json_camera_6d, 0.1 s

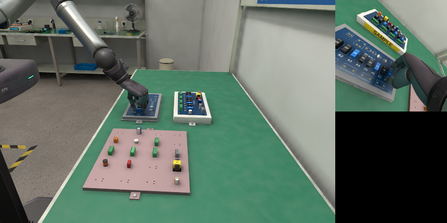R -117 -13 911, -1 89 45, 100 4 -5, 9, tips 15 30 124, 15 63 124, 7 44 63, -10 43 56, -22 41 51. Base. Camera 422, 2 -89 -45
{"arm": {"position": [-0.117, -0.013, 0.911], "rotation": [0.060, -0.449, 0.892, 0.998, 0.036, -0.049], "gripper": 0.009, "thumb": [0.015, 0.030, 0.124], "index": [0.015, 0.063, 0.124], "middle": [0.007, 0.044, 0.063], "ring": [-0.010, 0.043, 0.056], "little": [-0.022, 0.041, 0.051]}, "base": [0.000, 0.000, 0.000]}

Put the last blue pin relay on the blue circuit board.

{"arm": {"position": [-0.119, -0.005, 0.915], "rotation": [0.058, -0.448, 0.892, 0.998, 0.038, -0.046], "gripper": 0.000, "thumb": [0.017, 0.055, 0.115], "index": [0.019, 0.041, 0.116], "middle": [0.006, 0.045, 0.063], "ring": [-0.010, 0.043, 0.056], "little": [-0.021, 0.041, 0.051]}, "base": [0.000, 0.000, 0.000]}
